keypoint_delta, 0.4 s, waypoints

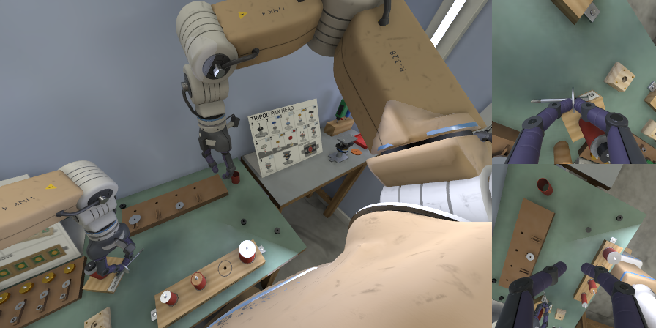R -72 335 321, 0 100 0, 78 0 -63, 20, tips 0 -19 146, 0 18 147. L -358 539 144, -9 97 -24, -33 -25 -91, 0, tips 0 6 145, 0 -7 146. Base. Camera 611, 0 69 73, 100 0 0

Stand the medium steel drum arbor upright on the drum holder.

R501500500i500500500 L526426500513506520515502520t500486493i500522489 B500500500
